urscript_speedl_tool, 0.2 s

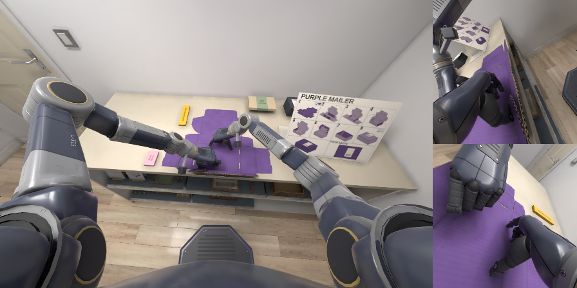R 22 641 450, -1 100 1, -97 -1 23, 72, tips 15 -13 123, 15 104 124, 6 44 75, -10 40 66, -21 39 60. L -34 637 326, 8 100 1, -99 8 -11, 18, tips 17 -24 106, 17 -70 108, 6 -44 75, -10 -40 66, -22 -40 59. Base. Head 0 54. Camera 653, 0 81 59, 100 0 0

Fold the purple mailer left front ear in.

speedl(in_tool([0.000, 0.000, 0.000, 0.00, 0.00, 0.00]), a=5) # right
rq_move(105) # right
set_thumb([0.000, 0.000, 0.000]) # right
set_index([0.000, 0.000, 0.000]) # right
set_middle([0.000, 0.000, 0.000]) # right
set_ring([0.000, 0.000, 0.000]) # right
set_little([0.000, 0.000, 0.000]) # right
speedl(in_tool([-0.005, 0.005, -0.006, 0.00, 0.00, 0.00]), a=5) # left
rq_move(204) # left
set_thumb([0.007, 0.009, 0.008]) # left
set_index([0.000, 0.000, 0.000]) # left
set_middle([0.000, 0.000, 0.000]) # left
set_ring([0.000, 0.000, 0.000]) # left
set_little([0.000, 0.000, 0.000]) # left
set_base([0.000, 0.000, 0.00])
set_head([0.00, 0.00])
